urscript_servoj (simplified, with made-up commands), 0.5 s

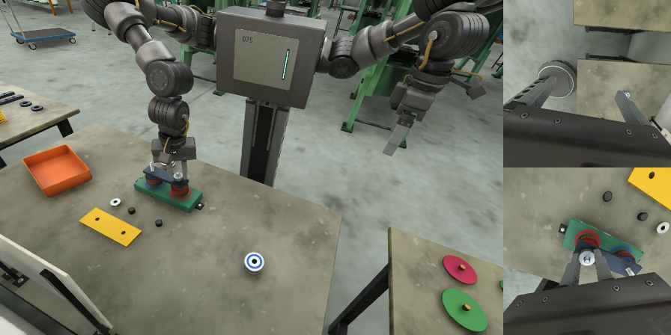R joints 111 12 -127 100 -55 16 -35, 526 -130 107, -1 0 -100, 52 -86 0, 26. L joints 152 45 -138 112 -77 37 -142, 440 390 338, 0 0 -100, 96 -28 0, 110. Torso joints 706. Base. Camera 984 183 612, -74 -16 -65, -28 95 10
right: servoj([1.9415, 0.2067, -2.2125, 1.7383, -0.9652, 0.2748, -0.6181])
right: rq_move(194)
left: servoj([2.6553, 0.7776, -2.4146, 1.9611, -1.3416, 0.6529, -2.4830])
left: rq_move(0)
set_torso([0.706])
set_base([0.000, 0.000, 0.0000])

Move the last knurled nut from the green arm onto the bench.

right: servoj([1.9536, 0.1990, -2.2301, 1.7374, -0.9472, 0.2867, -1.7557])
right: rq_move(254)
set_base([0.000, 0.000, -0.0002])
